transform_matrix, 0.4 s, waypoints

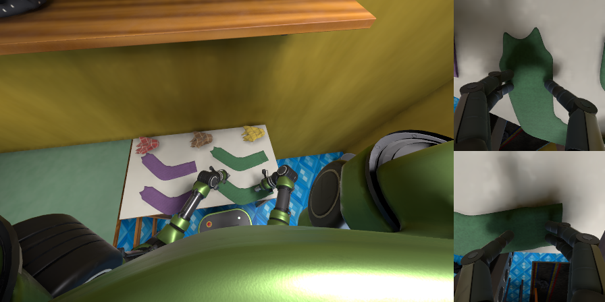R 258 -268 24, 0 0 -100, 7 -100 0, 50, tips 0 -34 145, 12 33 146, -12 33 146. L 345 -24 23, 0 0 -100, 47 -88 0, 50, tips 0 34 146, 12 -33 147, -12 -33 147. Base. Head -11 63. Camera 93 -12 945, 45 -9 -89, -19 -98 0
right matrix: 0.998 0.069 0.002 0.258 0.069 -0.998 0.004 -0.268 0.002 -0.004 -1.000 0.024; gripper: 0.050; thumb: 0.000 -0.034 0.145; index: 0.012 0.033 0.146; middle: -0.012 0.033 0.146
left matrix: 0.885 0.466 -0.003 0.345 0.466 -0.885 0.001 -0.024 -0.002 -0.003 -1.000 0.023; gripper: 0.050; thumb: 0.000 0.034 0.146; index: 0.012 -0.033 0.147; middle: -0.012 -0.033 0.147
base: 0.000 0.000 0.000
head: -0.192 1.098

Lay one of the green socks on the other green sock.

right matrix: 0.998 0.069 0.002 0.259 0.069 -0.998 0.003 -0.269 0.002 -0.003 -1.000 0.019
left matrix: 0.885 0.465 -0.002 0.345 0.465 -0.885 0.002 -0.024 -0.001 -0.003 -1.000 0.018
head: -0.193 1.098
